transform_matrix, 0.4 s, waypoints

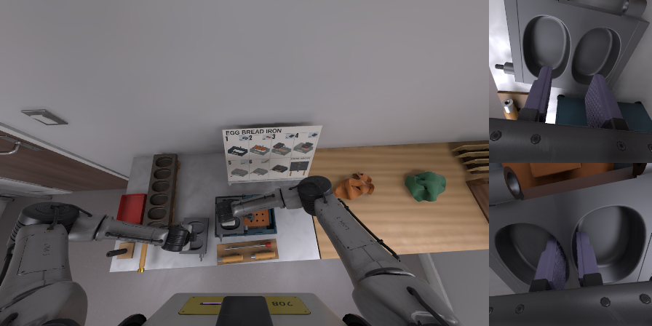R 267 70 93, -1 0 -100, -100 -5 1, 16. L 175 250 97, 0 0 -100, 100 -1 0, 40. Base. Head 0 69. Camera 216 0 915, 36 0 -93, 0 -100 0
right matrix: 0.050 -0.999 -0.007 0.267 -0.999 -0.050 0.000 0.070 0.000 0.007 -1.000 0.093; gripper: 0.016
left matrix: 0.008 1.000 -0.003 0.175 1.000 -0.008 0.000 0.250 0.000 -0.003 -1.000 0.097; gripper: 0.040
base: 0.000 0.000 0.000
head: -0.001 1.199

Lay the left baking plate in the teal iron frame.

right matrix: 0.049 -0.999 -0.007 0.269 -0.999 -0.049 0.000 0.070 0.000 0.007 -1.000 0.093; gripper: 0.035
left matrix: 0.008 1.000 -0.003 0.175 1.000 -0.008 0.000 0.250 0.000 -0.003 -1.000 0.077
